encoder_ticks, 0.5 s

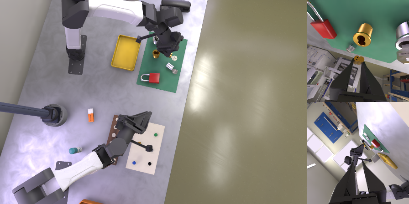R joints 35 12 138 -50 59 -65, 422 23 122, 39 91 -15, -51 8 -86, 23. L joints -9 19 101 31 65 -19, 490 308 64, 51 -35 -79, 34 92 -20, 23. Camera 454 -62 1019, -2 15 -99, 100 7 -1
2452,2181,3620,1481,2721,1307,23,1943,2259,3194,2405,2783,1836,23

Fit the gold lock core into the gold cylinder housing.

2482,2399,3258,1733,2504,1047,24,1968,2229,3162,2649,2546,1766,18
